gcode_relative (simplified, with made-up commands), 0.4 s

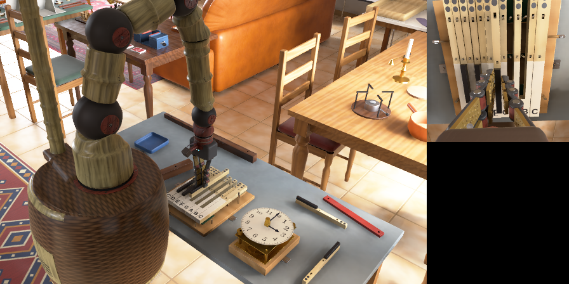R 411 28 97, -1 0 -100, 15 -99 0, 10. Base. Camera -384 -969 1095, 54 64 -54, 77 -64 2

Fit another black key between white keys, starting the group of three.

G91 G1 X0.3 Y-0.4 Z-8.6 A0.0 B0.0 C-0.3 S0.0
